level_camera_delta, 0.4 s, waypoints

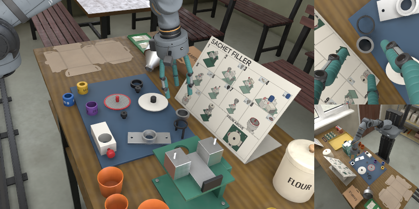R 105 538 802, 22 98 0, -82 18 -54, 70. Base. Camera 710, 4 60 80, 100 -7 0

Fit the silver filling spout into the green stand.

R523551502511537515500 B500500500
